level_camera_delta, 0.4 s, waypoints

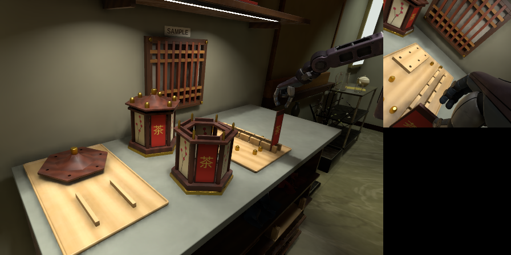R 382 229 881, 0 100 0, -69 0 73, 22, tips 12 22 105, 20 56 106, 5 57 106, -9 34 55, -18 33 50. Base. Camera 446, 2 37 93, 100 -6 0

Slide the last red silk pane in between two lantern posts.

R499522500500500500490t500505500i500495500m500495500l501500499 B500500500
